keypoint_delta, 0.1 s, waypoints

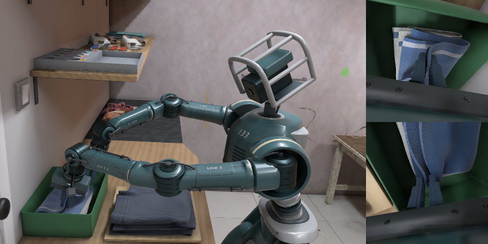R -317 637 1188, -28 96 -2, -96 -28 -5, 10. L -349 637 1014, -27 94 19, -96 -27 -4, 8. Base. Camera 1516, 2 31 95, 100 -6 0

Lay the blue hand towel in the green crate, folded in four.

R501500501506503499489497498 L500500500492498500508502500 B500500500
